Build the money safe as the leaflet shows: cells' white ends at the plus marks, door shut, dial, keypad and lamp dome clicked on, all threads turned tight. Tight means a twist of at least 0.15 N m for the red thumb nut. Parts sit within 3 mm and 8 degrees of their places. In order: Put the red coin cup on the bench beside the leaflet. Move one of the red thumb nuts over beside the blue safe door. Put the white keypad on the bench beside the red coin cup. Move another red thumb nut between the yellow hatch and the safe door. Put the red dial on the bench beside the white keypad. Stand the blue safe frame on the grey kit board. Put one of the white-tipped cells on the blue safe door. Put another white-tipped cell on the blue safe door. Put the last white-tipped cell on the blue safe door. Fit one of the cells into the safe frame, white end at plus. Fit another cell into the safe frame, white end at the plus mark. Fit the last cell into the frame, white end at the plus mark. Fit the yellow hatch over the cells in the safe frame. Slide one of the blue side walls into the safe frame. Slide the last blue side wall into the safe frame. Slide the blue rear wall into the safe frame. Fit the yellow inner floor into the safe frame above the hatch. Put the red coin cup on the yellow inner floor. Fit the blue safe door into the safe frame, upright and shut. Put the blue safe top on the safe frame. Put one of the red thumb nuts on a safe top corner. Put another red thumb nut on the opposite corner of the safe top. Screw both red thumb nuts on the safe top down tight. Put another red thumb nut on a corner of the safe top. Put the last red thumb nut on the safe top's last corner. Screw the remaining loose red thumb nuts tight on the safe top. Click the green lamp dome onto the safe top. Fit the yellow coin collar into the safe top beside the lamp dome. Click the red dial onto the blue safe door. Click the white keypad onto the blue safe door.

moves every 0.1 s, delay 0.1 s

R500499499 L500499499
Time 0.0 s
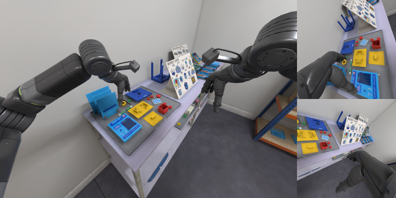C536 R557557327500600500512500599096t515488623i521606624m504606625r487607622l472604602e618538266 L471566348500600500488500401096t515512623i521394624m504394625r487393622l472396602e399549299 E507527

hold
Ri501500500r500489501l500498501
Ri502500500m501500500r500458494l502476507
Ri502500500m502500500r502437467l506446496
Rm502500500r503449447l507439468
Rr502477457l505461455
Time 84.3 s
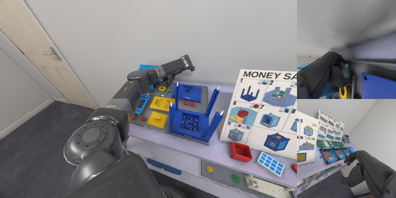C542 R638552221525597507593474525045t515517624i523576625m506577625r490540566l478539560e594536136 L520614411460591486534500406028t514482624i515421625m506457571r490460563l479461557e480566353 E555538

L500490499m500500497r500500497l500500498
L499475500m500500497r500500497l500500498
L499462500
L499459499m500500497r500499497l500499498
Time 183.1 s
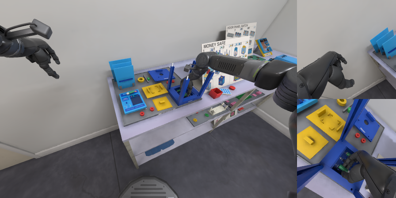C547 R560609363513590458459544580010t516534624i523560625m507559625r490543556l478542551e597539295 L413549337492597525532526409039t515490625i515416626m506456574r490460566l478461560e371549261 E500538

R500500499502500495500
R500500499
hold
hold
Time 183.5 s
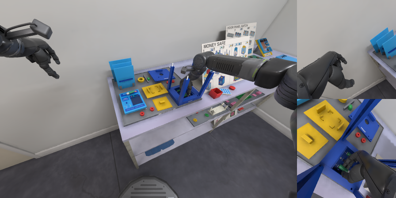C547 R559610363517590459461544581010t516534624i523559625m507559625r490543556l478542551e596538295 L413549337492597525532526409039t515490625i515416626m506456574r490460566l478461560e371549261 E500538

hold
hold
R500500499
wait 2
Rt500504499i500499499m500498499
Rt501500500i500501500m500501500
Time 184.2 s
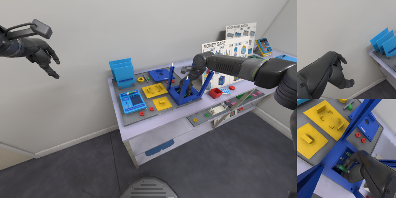C547 R559610363517590459461544581010t516534624i523559625m507558625r490543556l478542551e596538295 L413549337492597525532526409039t515490625i515416626m506456574r490460566l478461560e371549262 E500538

Rt500499500
Ri500502500m500502500
R499494499501501499500
R498485501501504498500
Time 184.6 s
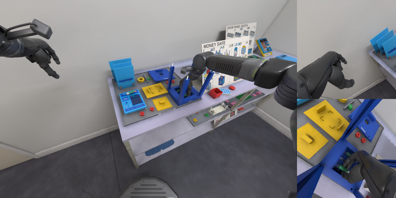C547 R559610363517590459461544581012t516532624i523560624m507559625r490543556l478542551e596538296 L413549337492597525532526409039t515490625i515416626m506456574r490460566l478461560e371549262 E500538

R499476497501504497500i500500501
R504471487501503498500e508480490
R509471476m500501500r500500503l500500503e518478483
R513474469i500501500m500502500r500499504l500499504
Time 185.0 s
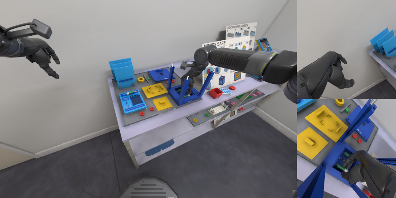C547 R560601360518590460466544583014t516532624i523561625m507560625r490543556l478542551e597533294 L413549337492597525532526409039t515490625i515416626m506456574r490460566l478461560e371549261 E500538

R514478468t499499500r500498507l501498506
R513483470r500499504
R509487478r500500503l500500502
R505492487r500500502l500500502
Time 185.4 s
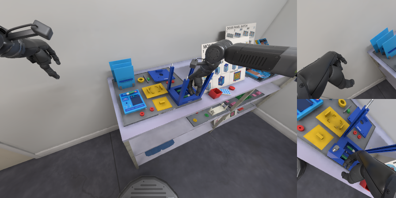C546 R564594349518590461466543584016t515532624i523562625m507562625r490541563l479540557e606527285 L413550337491597525532526409039t515490625i515416626m506456574r490460566l478461560e371549262 E500538

R502496494
Rl501499502
Rr500499501
hold
Rr500499501
L503501500500502500500
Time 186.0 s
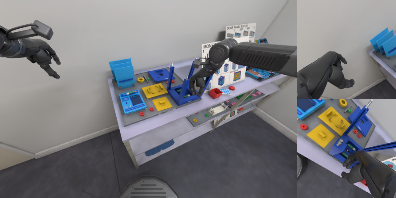C546 R565592347518590460466544583016t515532624i523562625m507562625r490540565l479539560e609527282 L413550337491597525532526409039t515490625i515416626m506456574r490460566l478461560e371549262 E500538

L518512507498512501500
L535524516495524502500
L546532521494531502500
L548533523494533502500t500501500
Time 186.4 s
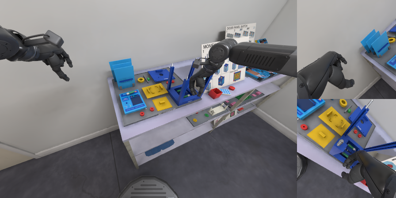C546 R565593347518590460466544583016t515532624i523562625m507562625r490540566l479539560e609527283 L422556341494597522513522403039t515490625i515416626m506456574r490460566l478461560e372551264 E500538

L548533522494533502500
L548533522494533502500
L548533522494533502500
L548533522495533502500
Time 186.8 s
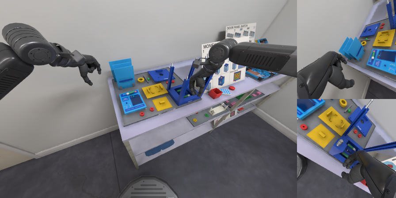C546 R565593347518590460466544583016t515532624i523562625m507562625r490540566l479539560e609527282 L441569350499599514469513406039t515491625i515416626m506456574r490460566l478461560e377556273 E500538

L548533522495532502500e529512532
L548533522494532502500
L547533522494533502500
L546533521495532501500
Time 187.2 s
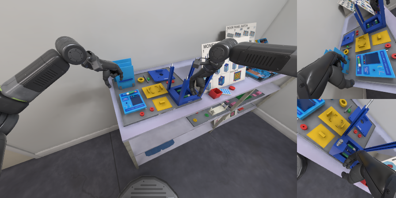C547 R565592347518590460466544583016t515532624i523562625m507562625r490540566l479539560e609527282 L459582358500600505432504427039t515491625i515416626m506456574r490460566l478461560e388561285 E500538

L535530516496524501500
L523524510498515501500
L510515504500507500500
L503509500
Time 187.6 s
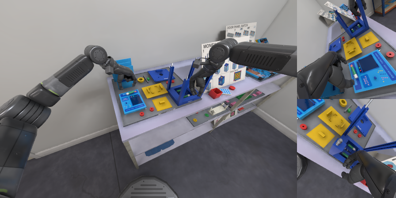C547 R565593347518590460466544583016t515532624i523562625m507562625r490540566l479539560e609526282 L472594364500600500413500450039t515491625i515416626m506456574r490460566l478461560e403565295 E500538

hold
L499500499500500500500
R500499499
hold
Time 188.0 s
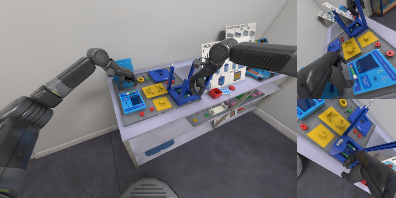C547 R565592347518590460466544583016t515532624i523562625m507562625r490540566l479539560e609526282 L472596364500600500413500451039t515491625i515416626m506456574r490460566l478461560e404567295 E500538

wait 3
L499499499
hold
L499499499
hold
hold
L499510499
L499521498500499500500
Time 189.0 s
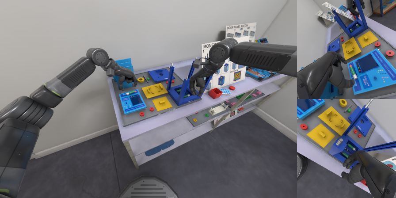C547 R565592347518590460466544583016t515532624i523562625m507562625r490540566l479539560e609527282 L472596364500600500413500451039t515491625i515416626m506456574r490460566l478461560e404567295 E500538

L499526498
L499520499
L499512499
hold
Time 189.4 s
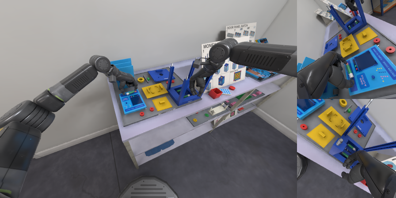C547 R565592347518590460466544583016t515532624i523562625m507562625r490540566l479539560e609527282 L472604364500600500413500450039t515491625i515416626m506456574r490460566l478461560e403571294 E500538

hold
Lt500498500i500503500
Lt500496500i500505500
hold
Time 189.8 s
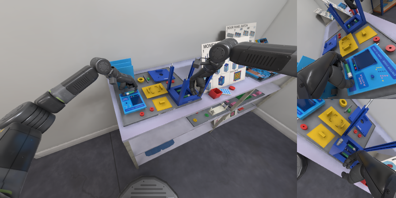C547 R565592347518590460466544583016t515532624i523562625m507562625r490540566l479539560e609527282 L472605364500600500413500450038t515490625i515418626m506456574r490460566l478461560e403572294 E500538

Lt500496500i500505500
Lt500497500i500505500
Lt500497500i500505500
Lt500499500i500502500
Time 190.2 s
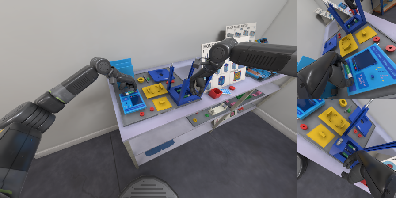C547 R565592347518590460466544583016t515532624i523562625m507562625r490540566l479539560e609527282 L472605364500600500413500450032t515487625i515423626m506456574r490460566l478461560e403572294 E500538

Lt500493499i500507499m500500499r500500499l500499499
Lt501487498i501512498m500500497r500500497l501500497
Lt501485498i502514497l501499497
Lt501484498i502516497m500500497r500500497
Lm500500497r500500497l501500498
